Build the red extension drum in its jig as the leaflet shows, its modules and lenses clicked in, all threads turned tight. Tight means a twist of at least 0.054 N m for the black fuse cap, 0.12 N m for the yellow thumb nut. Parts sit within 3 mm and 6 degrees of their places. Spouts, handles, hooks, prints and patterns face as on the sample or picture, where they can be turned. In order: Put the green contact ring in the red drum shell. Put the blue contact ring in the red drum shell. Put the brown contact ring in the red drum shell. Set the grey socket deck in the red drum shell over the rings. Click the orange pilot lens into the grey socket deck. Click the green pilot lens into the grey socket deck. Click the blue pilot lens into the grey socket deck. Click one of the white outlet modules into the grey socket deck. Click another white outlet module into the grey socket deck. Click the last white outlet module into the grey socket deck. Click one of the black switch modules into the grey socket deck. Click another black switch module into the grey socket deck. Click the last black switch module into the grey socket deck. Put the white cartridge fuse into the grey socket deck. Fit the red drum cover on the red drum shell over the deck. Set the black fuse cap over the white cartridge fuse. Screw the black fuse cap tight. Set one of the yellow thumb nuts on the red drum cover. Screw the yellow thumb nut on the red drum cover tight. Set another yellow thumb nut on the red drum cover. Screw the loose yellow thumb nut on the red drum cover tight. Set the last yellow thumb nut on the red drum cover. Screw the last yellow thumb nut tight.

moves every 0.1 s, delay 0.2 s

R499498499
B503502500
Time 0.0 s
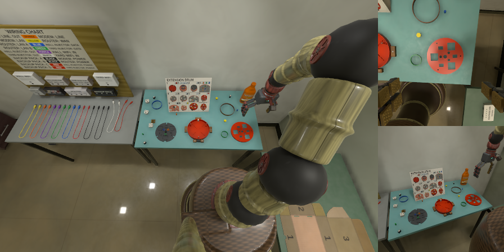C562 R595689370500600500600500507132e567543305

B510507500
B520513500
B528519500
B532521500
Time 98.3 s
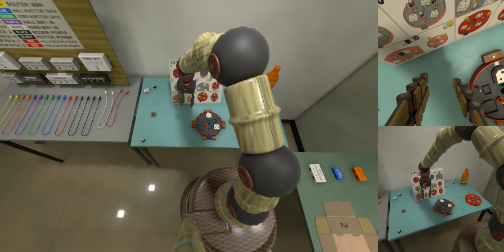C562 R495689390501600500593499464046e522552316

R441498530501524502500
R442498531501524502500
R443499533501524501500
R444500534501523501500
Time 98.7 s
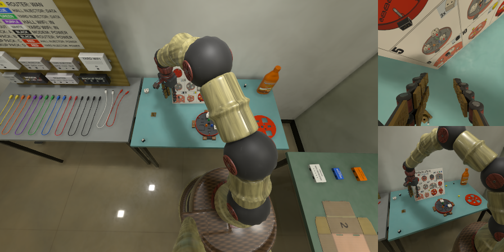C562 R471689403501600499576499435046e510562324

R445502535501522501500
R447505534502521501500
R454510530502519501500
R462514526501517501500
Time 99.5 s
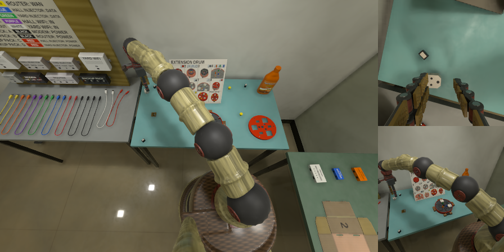C562 R432695428501600499529499404046e488602342

R500502499501503501500
R502500498
hold
hold
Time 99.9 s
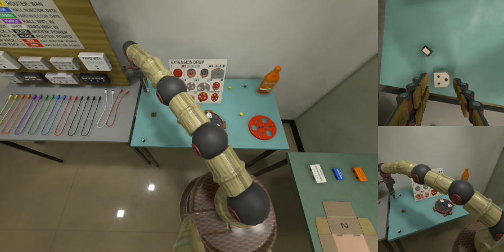C562 R429700430500600500520500402046e486609344

hold
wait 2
R502497497
hold
R502497497
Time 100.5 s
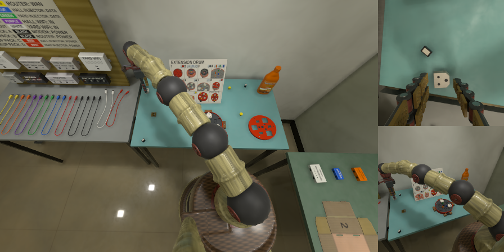C562 R429700430500600500520500402046e486610344

hold
R502497498
hold
R502498498
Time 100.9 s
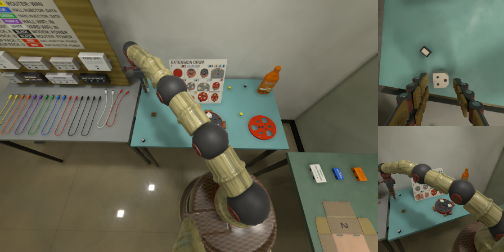C562 R429700430500600500520500402046e486609343

R502501498
R502505498
R502510498500500499500
R502511498
R501509498
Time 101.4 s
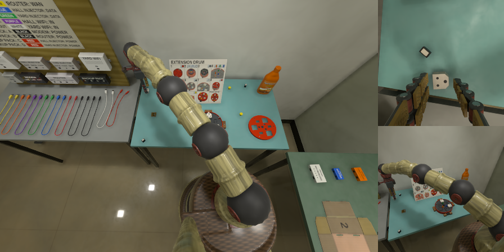C562 R429702430500600500520500402046e486609344

R501505498500500501472
hold
hold
hold
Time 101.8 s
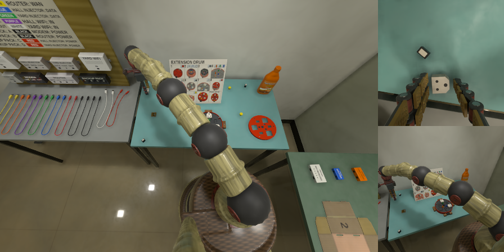C562 R429706430500600500520500402046e486612344

hold
hold
hold
hold
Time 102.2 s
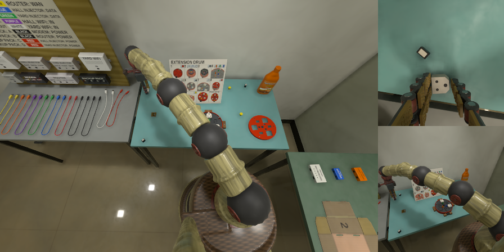C562 R429706430500600500520500402032e486612344

hold
hold
hold
hold
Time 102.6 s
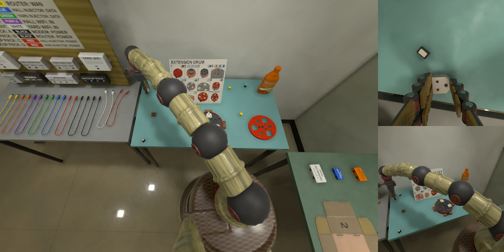C562 R429706430500600500520500402031e486612344

R502496498
R502494498
R502489498
R503481498
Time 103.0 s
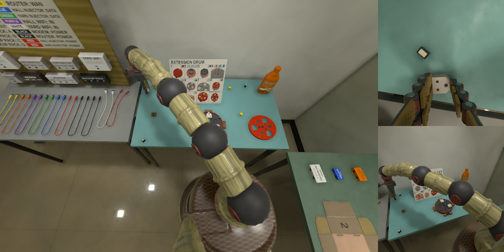C562 R429705430500600500520500402031e486612344

R506474495500497500500
R514468489500491500500
R523469481500485500500
R533473475500480500500
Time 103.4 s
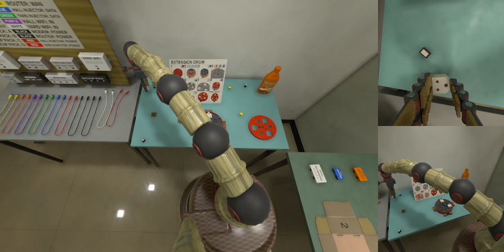C562 R430698429500600500523500403031e487607343

R539481469500476499500
R544489466499470499500
R546493464499465499500
R548496463499462499500
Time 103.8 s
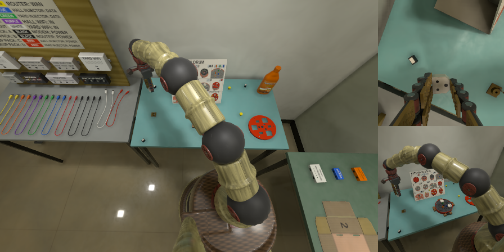C562 R443689418500600501550501413031e494584336

R548496463499459499500
R547497462499456499500
R547498463499454499500
R548498463499453499500
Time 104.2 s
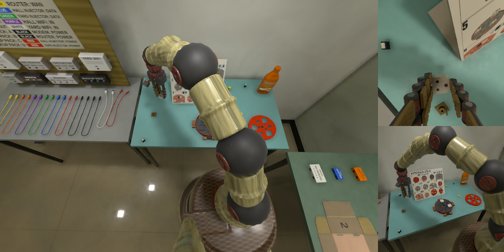C562 R462689404500600501588501453031e504566326

R548498463499452499500
R548498463499451499500
R547498463499452499500
R547498464499453499500
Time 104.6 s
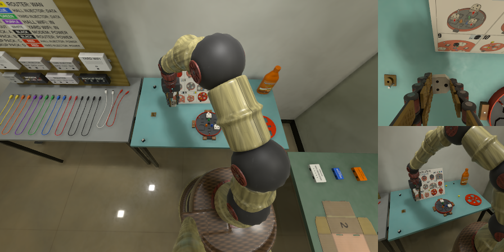C562 R480689389499600501599500517031e515554316

R547498464499455499500
R547499463500457499500
R547501463500459499500
R545503466500463499500
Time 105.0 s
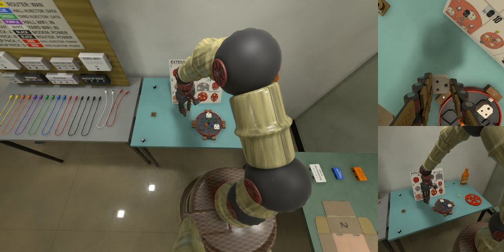C562 R499689374500600500568500573031e524546306

R540505470499467499500
R531507477499472499500
R522509483499476499500
R513507490500483499500
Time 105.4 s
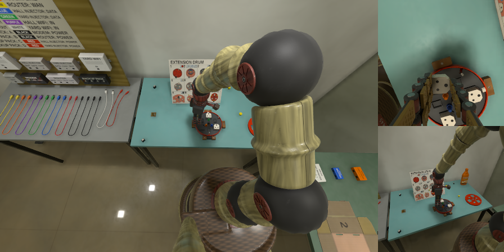C562 R515691361500600500525500597031e533541297

R507505495500490499500
hold
hold
R501498499
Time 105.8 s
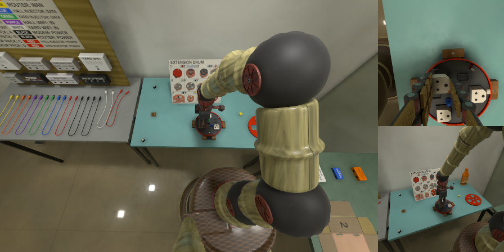C562 R520694357501600500504500600031e535541296

hold
hold
hold
R500499500
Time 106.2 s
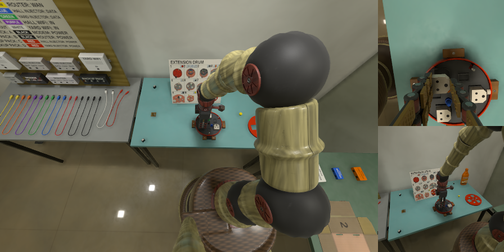C562 R520694357501600500504500600031e535541296

R500499501
R500499501
hold
hold
hold
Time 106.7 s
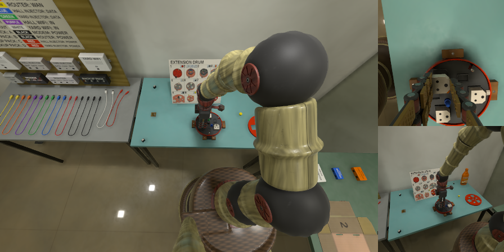C562 R520694357501600500504500600031e534542296

R500500499
R500502499
R500506499500500501500
R500509499
R500510499
R500509499
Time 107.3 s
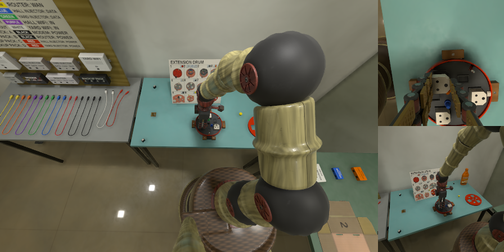C562 R519696357500600500504500600031e534542297

R501507499
R501505499
R501504499
R501505499
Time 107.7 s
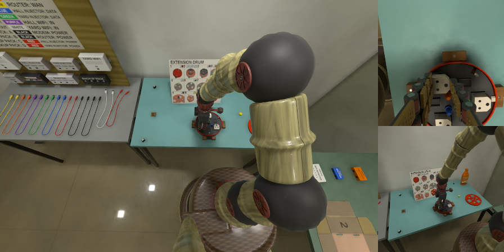C562 R519700357500600500504500600031e533545300

R501505499501499499500
R500507499
R500509499501500499500
R500511499
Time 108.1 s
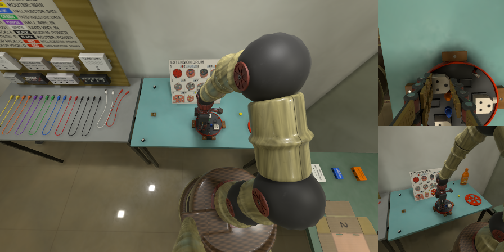C562 R519702358501600501503499600031e533545302

hold
hold
R501504499499500502500
R502499499499500503510
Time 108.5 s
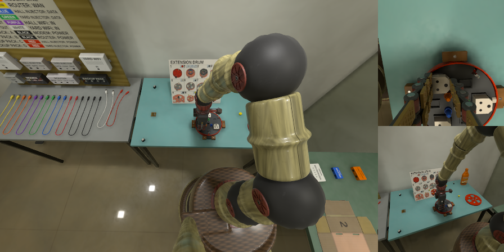C562 R519702358503600501503498600031e532546303

R502497499499500502506
hold
hold
hold
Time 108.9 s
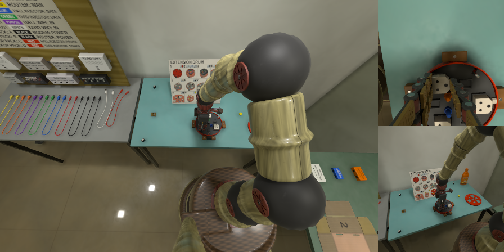C562 R519701357500600500503500600032e533545301

R501495499
R500492499
R498485499
R494480498
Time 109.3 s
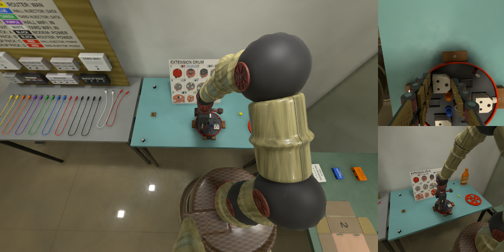C562 R519701357500600500503500600037e533545301

R484477496500503500500
R471478493500505501497
R456482489500508501500
R445488487499510500500
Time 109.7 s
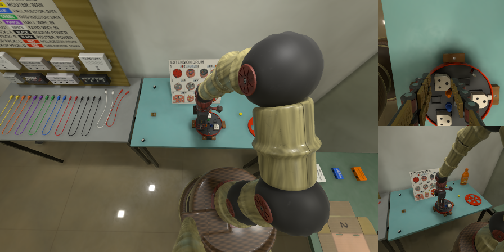C562 R516694356500600500505499600037e533542296

R438494485499513500500
R435497485500514501500
R435498484500515502500
R435498483500516502500
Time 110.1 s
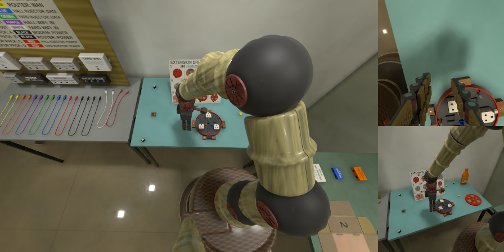C562 R495689352502600500518500598037e525540292

R435499484499517502500
R435501484499517502500
R436503485500517502500
R438506484500516501500
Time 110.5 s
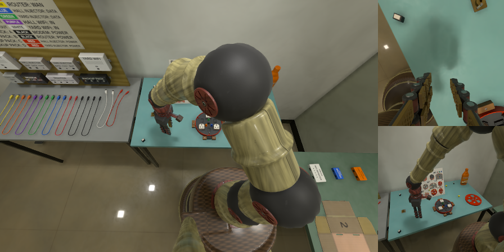C562 R469689347501600500539499592034e514543292

R444511486500515501500
R452516488500514502500
R467519491500512502500
R479519494500510502500
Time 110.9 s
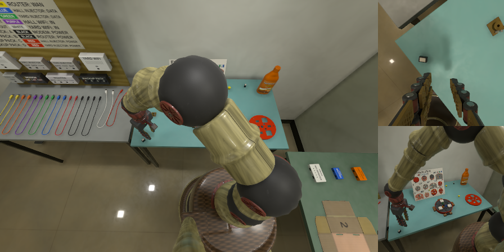C562 R444692341502600500559499581034e500549293

R490514497500507501500
R497508499500504501500
R500502500500502501500
R501500499
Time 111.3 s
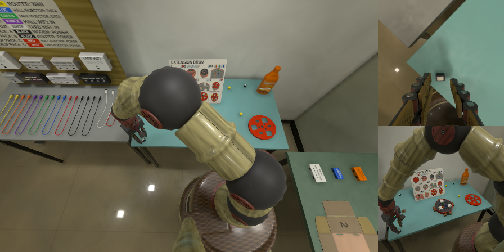C562 R434699339501600500570499572034e492555295

hold
hold
R501501500
R501504500
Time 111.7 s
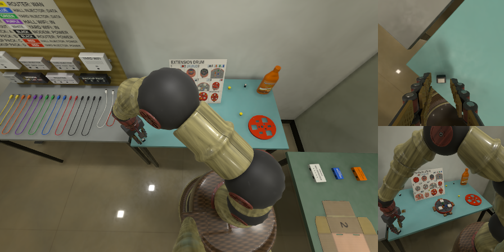C562 R434700339500600500571500570034e492555295

R501509499
R501512499
R501511499
R501507499499500500474
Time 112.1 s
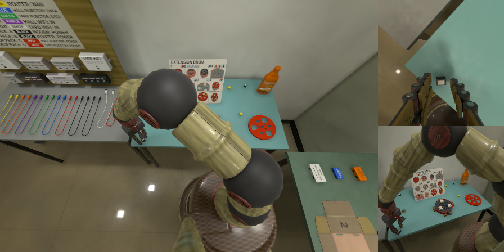C562 R434703339500600500571500570034e491557296

hold
hold
hold
hold
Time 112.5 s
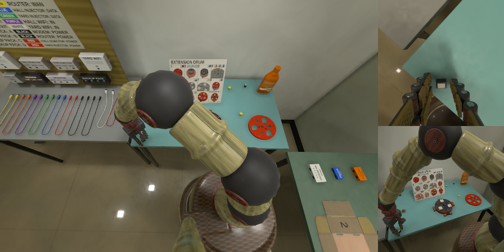C562 R434706339500600499571500571034e489559297

hold
hold
hold
hold
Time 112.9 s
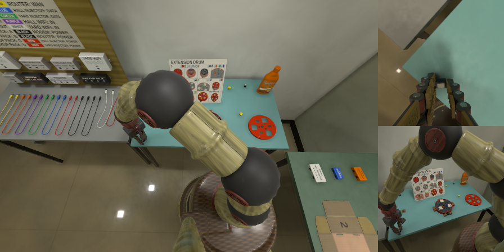C562 R434706339500600499571500570019e489559297

hold
hold
hold
hold
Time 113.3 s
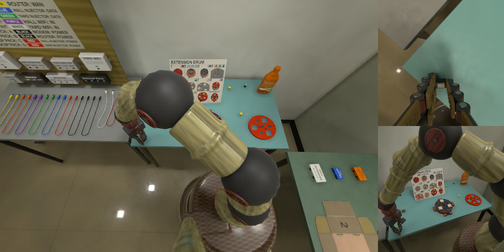C562 R434706339500600499571500570018e489559297

R501496500
R501492500
R501484500
R504477500
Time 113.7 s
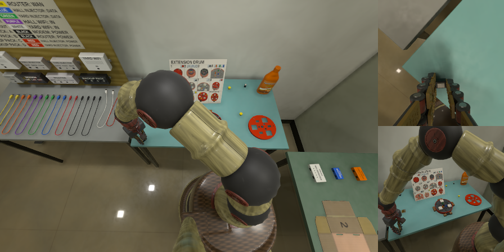C562 R434706339500600499571500570018e489559297

R512471503501498500500
R523470506500496500500
R537472510500494500500
R549478514500493500500
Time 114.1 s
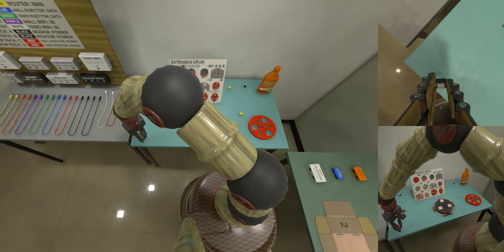C562 R437697340500600500570500572018e494554295

R558486516500491499500
R562492517500490499500
R563497518500489499500
R564498518500488499500
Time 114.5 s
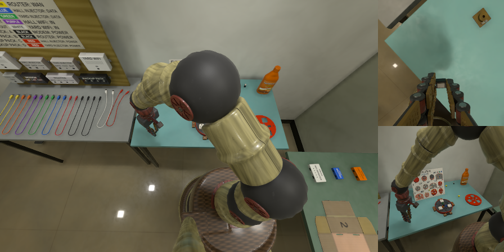C562 R456690345499600499561501579018e506546293

R564499518500487499500
R564499518501486499500
R564499518501486498500
R564499518501486498500
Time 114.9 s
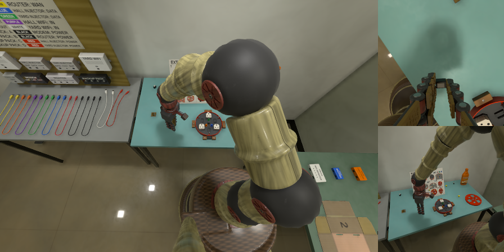C562 R482689352499600499547502588018e519543294

R564499518501486499500
R564500518500486499500
R564501518500487499500
R563502517500488498500
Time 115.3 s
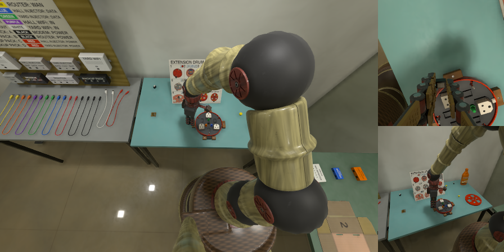C562 R507689359498600500529501596018e529541295

R558504516501489498500
R551506514501490498500
R539509511501491499500
R528509508500492499500
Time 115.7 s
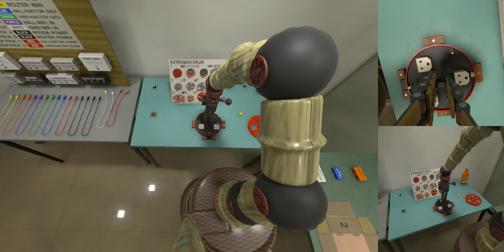C562 R530691366499600499513501599018e538542299

R516508504500494499500
R508505501
R503502500
hold
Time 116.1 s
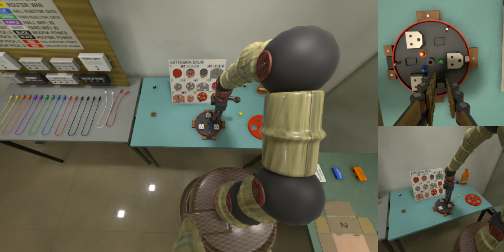C562 R540694368500600499504501600018e543544303

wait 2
R500500499
R500502499
R500505499
R501508499501500500500
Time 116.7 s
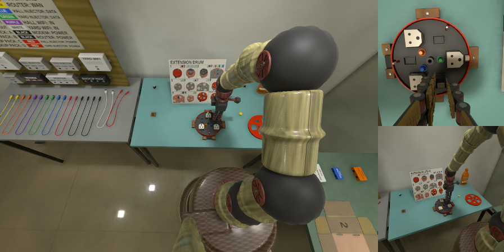C562 R540695368500600499503501600018e543544304

R501509499
R501509499
R500507499
R500505499
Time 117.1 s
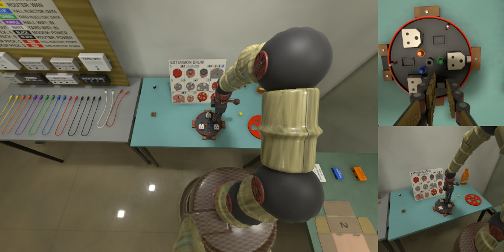C562 R540699368500600500504500600018e543546306

R501504499
R501504499
R501505499
R501507499
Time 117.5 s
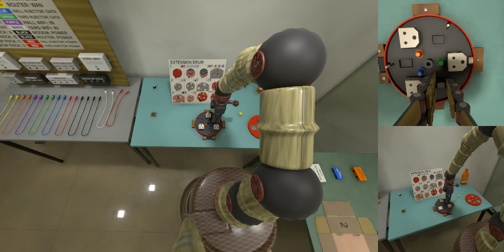C562 R540701368500600500504500600018e543547307

R501509499
R501511499
hold
R500511499
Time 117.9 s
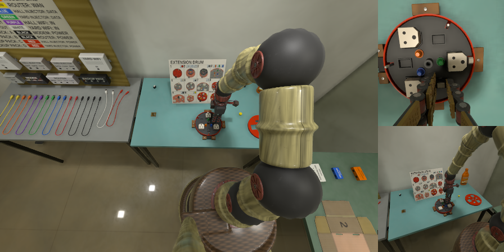C562 R540702369500600500503500600018e543548309

hold
hold
R501505499
R501500499500500500510
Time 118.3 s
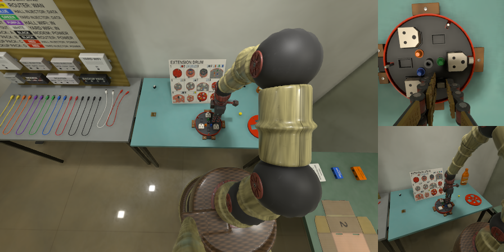C562 R540702370500600500503500600018e542548310

R501499499500500500506
hold
hold
hold
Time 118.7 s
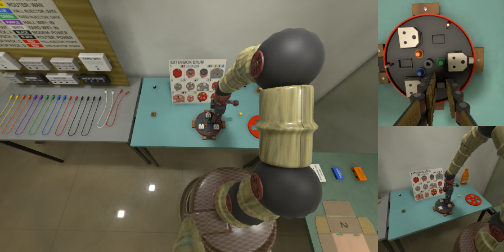C562 R540702369500600499503501600019e543548308

hold
R500497499
R500495499
R501492500
